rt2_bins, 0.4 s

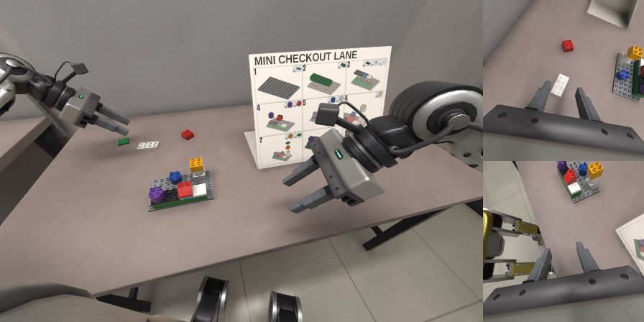R 307 -50 107, -12 58 -81, 98 20 0, 48. L 463 437 94, 35 -55 -76, -84 -55 1, 48. Base. Camera 119 15 372, 68 13 -72, 19 -98 0

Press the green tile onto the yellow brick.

0 128 128 128 128 128 128 144 143 177 102 129 128 135 143 128 128 128
